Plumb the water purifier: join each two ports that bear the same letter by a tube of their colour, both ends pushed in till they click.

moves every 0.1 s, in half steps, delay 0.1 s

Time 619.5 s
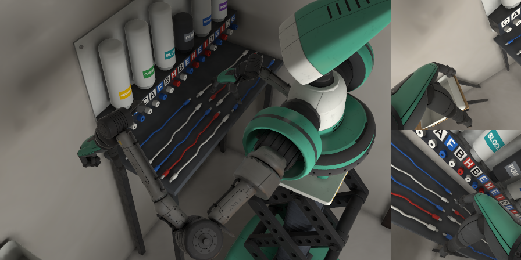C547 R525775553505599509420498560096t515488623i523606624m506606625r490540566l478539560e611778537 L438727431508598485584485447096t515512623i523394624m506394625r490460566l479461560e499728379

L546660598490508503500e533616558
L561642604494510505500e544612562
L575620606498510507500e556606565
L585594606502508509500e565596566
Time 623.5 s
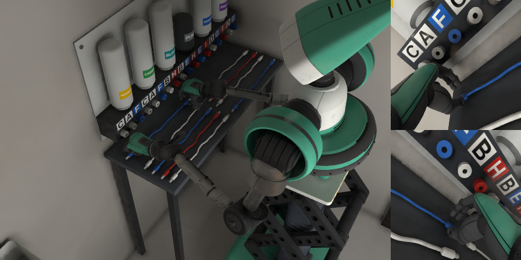C547 R485803577479593529424466556022t515528624i524566625m506565625r490540566l479539560e599775544 L436802512451584523568554451023t515472624i524434625m506434626r490460566l478461560e531777424

R503510500488500484500 L503508498483500478500m500499500
R512508493482502474500 L516506488470500458500
R516502488478500469500e471486518 L527504479460500445500m500501499
R519500482478500472500e476484521 L534504476458502444500m500502499
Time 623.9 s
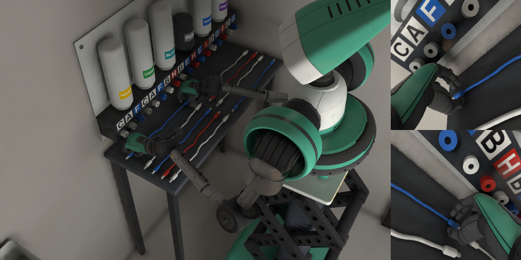C547 R486806578490597521422479558022t515528624i524566625m506565625r490540566l479539560e594773545 L436804511464592513575537446024t515472624i524434625m506432626r490460566l478461560e524775425

R517498486485500481500 L530500479471502459500
R509498493494500492500 L519502488i500506499m500509499
R500496500500500500500 L506506495494500492500i500508498
L497502500i500504499m500502500
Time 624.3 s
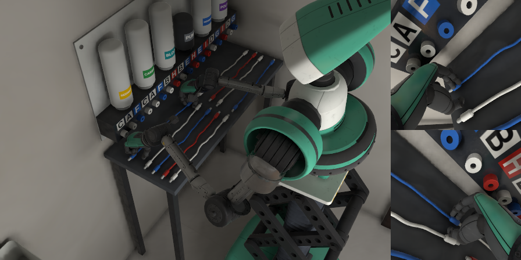C547 R489805574503599511420496559023t515528624i524566626m506566626r490540566l479539560e591771548 L443804507489599495581506441024t515472624i524432626m506433625r490460566l478461560e517772428

R498498501501500502500 Li499500500m500499500
Lm500499500
L501498502
hold
